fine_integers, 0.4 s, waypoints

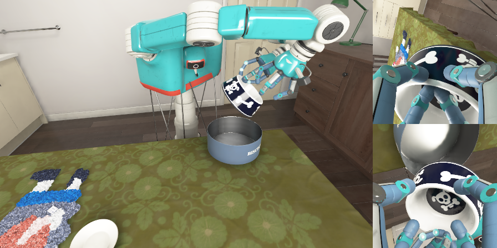R 494 -141 994, -52 -2 -85, -85 5 52, 60, tips 0 -37 123, 36 0 123, 0 36 123, -36 0 123. L 378 -67 985, -62 -60 -50, -49 80 -35, 15, tips 0 22 120, 18 0 120, 0 -6 120, -5 0 120. Camera 693 -745 1235, -58 63 -52, 76 65 -7
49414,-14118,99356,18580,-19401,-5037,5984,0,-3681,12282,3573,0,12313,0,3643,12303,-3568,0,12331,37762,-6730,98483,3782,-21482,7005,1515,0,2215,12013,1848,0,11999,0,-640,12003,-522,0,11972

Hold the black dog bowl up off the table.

48527,-14409,98250,18408,-19473,-5143,6082,0,-3638,12280,3647,0,12321,0,3725,12311,-3641,0,12339,37776,-6725,98531,3758,-21486,7048,16,0,366,11009,-686,0,10299,0,2058,9601,1977,0,9631
